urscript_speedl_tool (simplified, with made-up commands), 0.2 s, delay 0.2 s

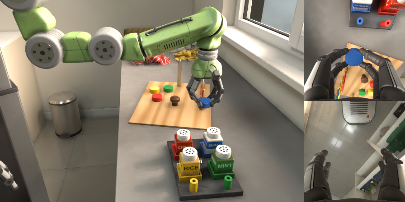R -352 371 340, 0 100 0, 77 0 64, 126, tips 18 -74 147, 18 74 147, -18 74 147, -18 -74 147. L 165 393 761, 0 100 0, -99 0 -12, 24, tips 19 19 146, 18 -21 146, -18 -21 146, -18 19 146. Base. Camera 508, -1 46 89, 100 2 0

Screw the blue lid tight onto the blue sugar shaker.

right: speedl(in_tool([0.000, 0.000, 0.000, 0.00, 0.00, 0.00]), a=5)
right: rq_move(0)
right: set_thumb([0.000, 0.000, 0.000])
right: set_index([0.000, 0.000, 0.000])
right: set_middle([0.000, 0.000, 0.000])
right: set_ring([0.000, 0.000, 0.000])
left: speedl(in_tool([0.148, 0.080, -0.038, -0.03, 0.02, -1.64]), a=5)
left: rq_move(237)
left: set_thumb([0.000, 0.000, 0.000])
left: set_index([0.000, 0.000, 0.000])
left: set_middle([0.000, 0.000, 0.000])
left: set_ring([0.000, 0.000, 0.000])
set_base([0.000, 0.000, 0.00])
